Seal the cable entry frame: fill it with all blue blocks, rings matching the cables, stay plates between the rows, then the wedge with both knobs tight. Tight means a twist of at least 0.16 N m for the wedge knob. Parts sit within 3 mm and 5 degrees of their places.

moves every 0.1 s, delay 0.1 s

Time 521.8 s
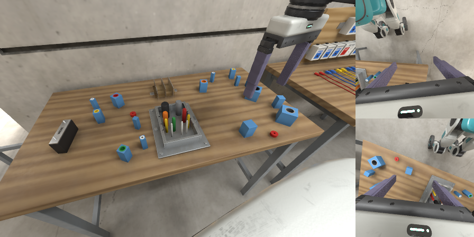C545 R563561339500600500411500453128e618516293 L402560248500600500412500453128e397487174 E472545

hold
R500497500 L500497500
R500491500e500491500 L500490500e500491500
R500484500e500483500 L500484500e500482500
R500481500e501481500 L500482500e499479500
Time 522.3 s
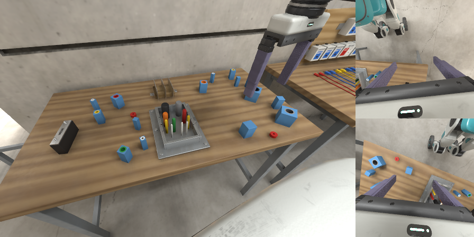C545 R563561339500600500411500453128e618515293 L402560248500600500411500453128e397487174 E472545

R500486500e500485500 L500486500e499484500
R500493500 L500493500
hold
hold
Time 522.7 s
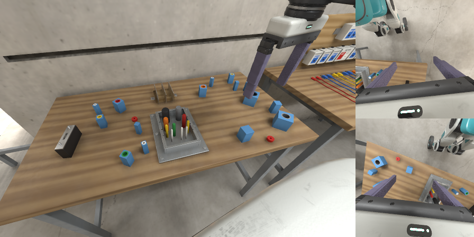C545 R563561339500600500411500453128e618516293 L402560248500600500412500453128e397487174 E472545

hold
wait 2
B499500495
B498500487
B497500476
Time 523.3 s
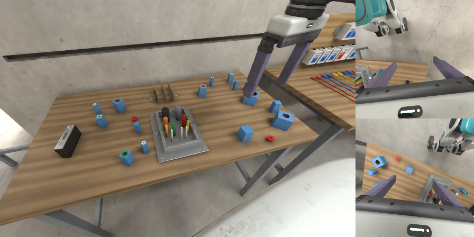C545 R563561339500600500411500453128e619515292 L402560248500600500411500453128e397487174 E472545

R501500499 B496500466
L501500501 B495500457
R501500500 B494500449
R501500500 B493501441
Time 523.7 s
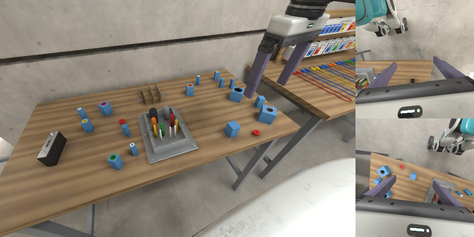C545 R563561338500600500411500453128e618516293 L402560248500600500411500453128e397487174 E472545

B491501435
B491501429
R501500499 L500499500 B491500425
B490500422
